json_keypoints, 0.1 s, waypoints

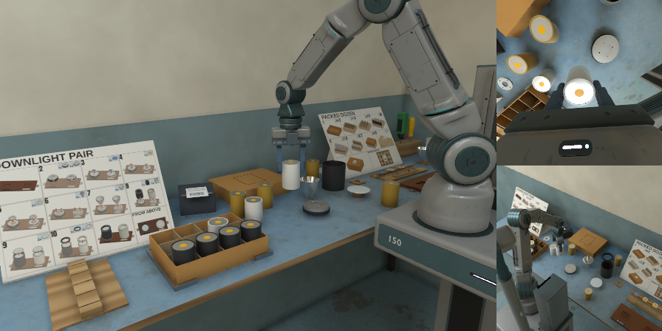R 200 -416 174, -1 1 -100, -83 55 1, 54. Base. Camera 862 371 469, -52 -81 -27, -84 55 -3
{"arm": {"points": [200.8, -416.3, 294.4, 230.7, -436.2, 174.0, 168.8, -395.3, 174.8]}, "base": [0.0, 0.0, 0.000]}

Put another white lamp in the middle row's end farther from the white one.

{"arm": {"points": [282.7, -409.4, 293.0, 309.7, -424.9, 172.7, 255.0, -391.6, 173.2]}, "base": [0.5, 0.0, 0.000]}
